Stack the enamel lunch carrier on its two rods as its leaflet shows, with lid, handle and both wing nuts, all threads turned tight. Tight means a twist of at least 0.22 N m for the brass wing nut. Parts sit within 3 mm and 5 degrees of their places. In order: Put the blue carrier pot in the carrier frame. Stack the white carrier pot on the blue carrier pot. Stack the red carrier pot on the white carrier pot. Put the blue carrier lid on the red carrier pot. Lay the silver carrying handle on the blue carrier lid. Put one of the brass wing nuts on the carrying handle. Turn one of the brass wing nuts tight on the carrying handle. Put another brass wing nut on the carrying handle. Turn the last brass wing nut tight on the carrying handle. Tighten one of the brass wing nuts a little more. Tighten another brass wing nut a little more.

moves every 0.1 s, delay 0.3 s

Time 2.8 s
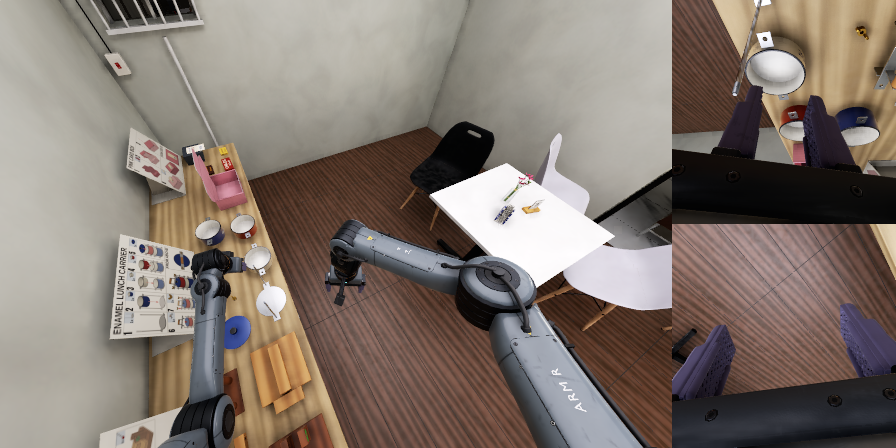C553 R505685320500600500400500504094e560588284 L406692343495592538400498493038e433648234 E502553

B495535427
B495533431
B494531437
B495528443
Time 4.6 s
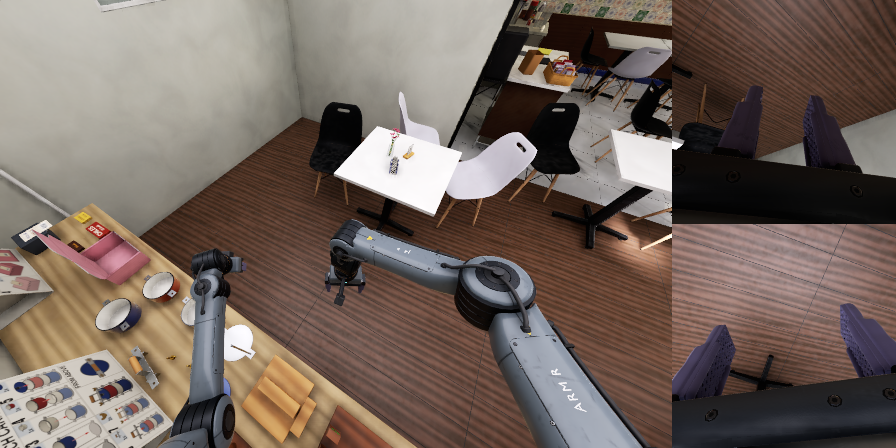C553 R505685320500600500400500504094e560588281 L406692343495592538400498494038e432648235 E502553

R500524499e499523500 L500524499e500521500
R500526500e499524499 L500526500e500521500
R500523500e500521500 L500523500e500520500
R500520500e500519500 L500519500e500520500
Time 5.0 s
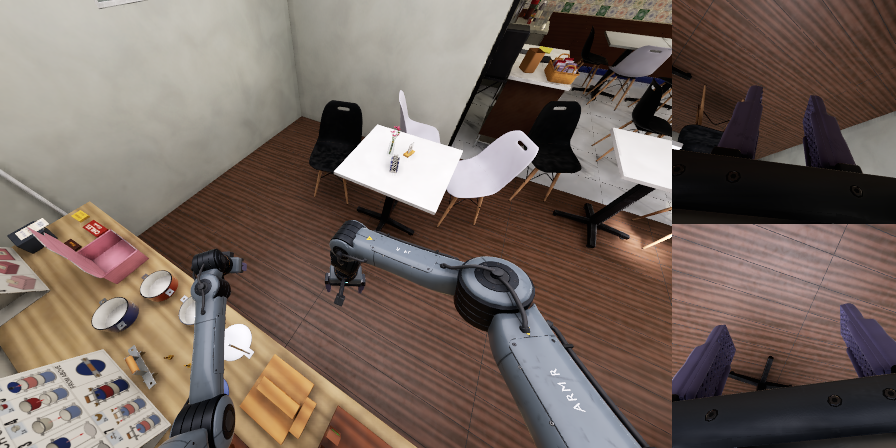C553 R505686320500600500400500504094e560589281 L406693343495592538400498494038e432648235 E502553

R500519500e500520500 L500519500e500520500
R500519500e500520500 L500520500e500520500
R500517500e501519500 L500518500e500520500
R500512500e502515501 L500512500e500519500
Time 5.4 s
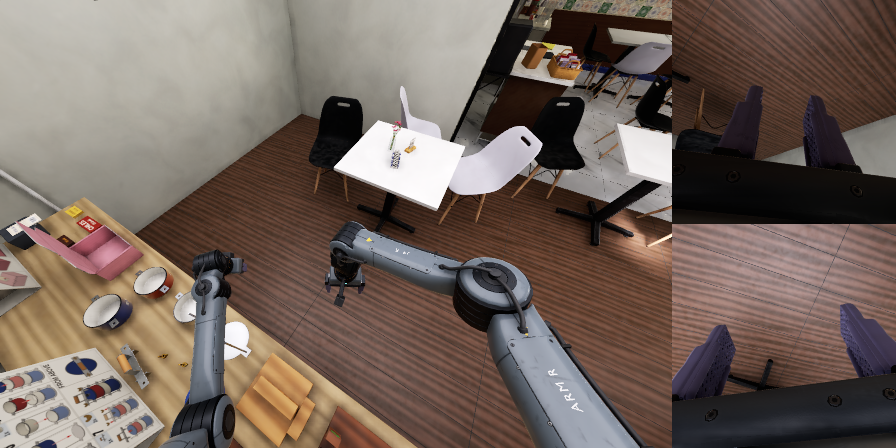C553 R505687320500600500400500504094e560588281 L406693343495592538400498494038e432647235 E502553

hold
hold
R500500501
hold
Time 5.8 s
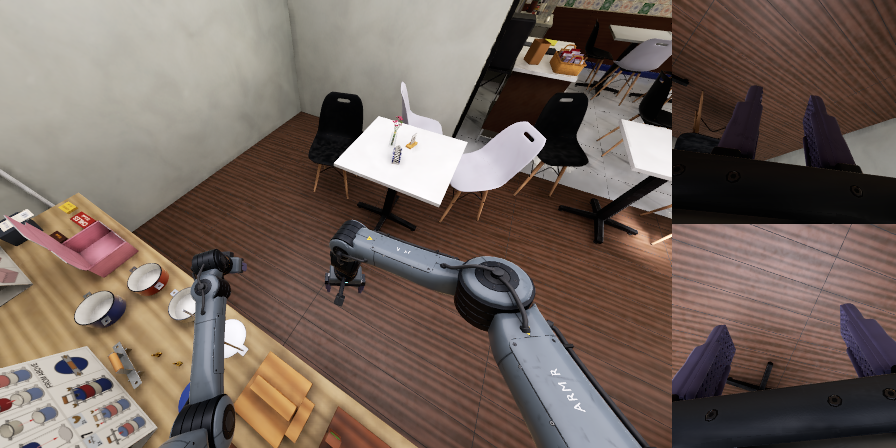C553 R505684320500600500400500504094e561588281 L406691343496592538400498494038e432648235 E502553

hold
L488494496501498501500
L475487492502495501500
L463480487503492501500
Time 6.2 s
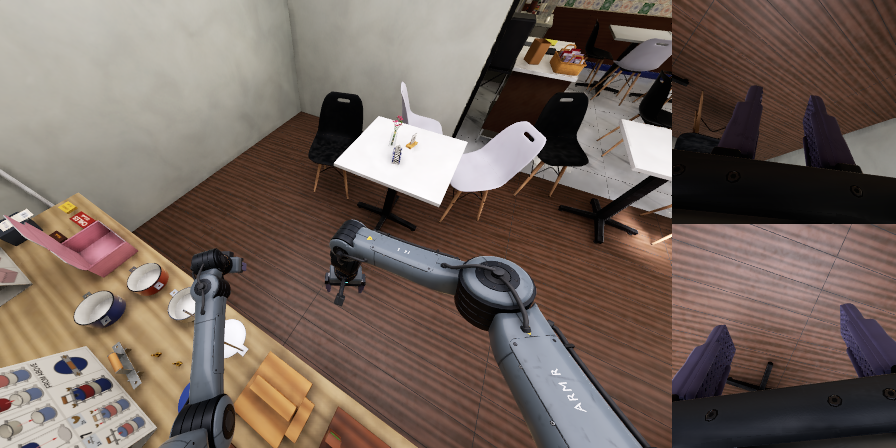C553 R505685320500600500400500504094e561588281 L406692343495592538400498494038e432648235 E502553

L456476485504491502500
L452475484504490502500
L451476483504489502500
L449479483504489502500
